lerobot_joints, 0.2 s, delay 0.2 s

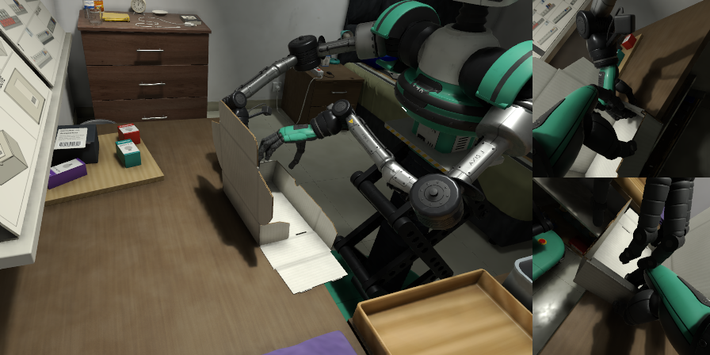R joints 68 43 -81 76 111 -61 -77, 500 -145 787, 0 1 -100, -10 99 1, 3, tips 16 40 123, 22 58 125, 5 59 122, -11 59 120, -27 64 108. L joints 50 16 -79 111 2 -79 57, 419 -114 860, 26 -1 -97, -86 46 -24, 66, tips 15 -11 124, 21 -83 126, 4 -100 125, -21 -104 121, -28 -85 109. Torso joints 263. Base. Camera 823 692 1402, -34 -75 -56, -93 34 11
{"right_j1.pos": 67.8, "right_j2.pos": 42.9, "right_j3.pos": -81.1, "right_j4.pos": 75.6, "right_j5.pos": 110.5, "right_j6.pos": -61.3, "right_j7.pos": -77.5, "right_grip.pos": 3, "right_thumb_x.pos": 15.7, "right_thumb_y.pos": 40.3, "right_thumb_z.pos": 122.8, "right_index_x.pos": 22.2, "right_index_y.pos": 57.9, "right_index_z.pos": 125.1, "right_middle_x.pos": 5.0, "right_middle_y.pos": 59.2, "right_middle_z.pos": 122.1, "right_ring_x.pos": -11.5, "right_ring_y.pos": 59.2, "right_ring_z.pos": 119.9, "right_little_x.pos": -27.4, "right_little_y.pos": 64.1, "right_little_z.pos": 108.4, "left_j1.pos": 50.4, "left_j2.pos": 15.8, "left_j3.pos": -78.9, "left_j4.pos": 111.4, "left_j5.pos": 1.7, "left_j6.pos": -78.7, "left_j7.pos": 57.0, "left_grip.pos": 69, "left_thumb_x.pos": 15.2, "left_thumb_y.pos": -10.6, "left_thumb_z.pos": 124.4, "left_index_x.pos": 20.8, "left_index_y.pos": -82.7, "left_index_z.pos": 125.6, "left_middle_x.pos": 4.1, "left_middle_y.pos": -100.2, "left_middle_z.pos": 125.1, "left_ring_x.pos": -20.9, "left_ring_y.pos": -104.5, "left_ring_z.pos": 121.0, "left_little_x.pos": -27.7, "left_little_y.pos": -85.2, "left_little_z.pos": 109.1, "t1.pos": 262.7, "forward.pos": 0.0, "left.pos": 0.0, "turn_left.pos": 0.0}

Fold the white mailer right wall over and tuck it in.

{"right_j1.pos": 69.0, "right_j2.pos": 42.3, "right_j3.pos": -82.2, "right_j4.pos": 76.3, "right_j5.pos": 108.8, "right_j6.pos": -61.3, "right_j7.pos": -74.5, "right_grip.pos": 0, "right_thumb_x.pos": 21.8, "right_thumb_y.pos": 69.3, "right_thumb_z.pos": 107.8, "right_index_x.pos": 19.7, "right_index_y.pos": 35.0, "right_index_z.pos": 114.0, "right_middle_x.pos": 5.0, "right_middle_y.pos": 52.4, "right_middle_z.pos": 119.1, "right_ring_x.pos": -11.1, "right_ring_y.pos": 53.5, "right_ring_z.pos": 117.4, "right_little_x.pos": -27.4, "right_little_y.pos": 64.0, "right_little_z.pos": 108.5, "left_j1.pos": 51.1, "left_j2.pos": 15.7, "left_j3.pos": -80.0, "left_j4.pos": 111.9, "left_j5.pos": 4.2, "left_j6.pos": -78.6, "left_j7.pos": 56.5, "left_grip.pos": 62, "left_thumb_x.pos": 15.2, "left_thumb_y.pos": -13.6, "left_thumb_z.pos": 124.4, "left_index_x.pos": 20.8, "left_index_y.pos": -80.7, "left_index_z.pos": 125.6, "left_middle_x.pos": 4.2, "left_middle_y.pos": -91.5, "left_middle_z.pos": 125.7, "left_ring_x.pos": -10.9, "left_ring_y.pos": -93.3, "left_ring_z.pos": 121.5, "left_little_x.pos": -27.7, "left_little_y.pos": -83.2, "left_little_z.pos": 109.1, "t1.pos": 261.4, "forward.pos": -0.1, "left.pos": 0.0, "turn_left.pos": 0.0}
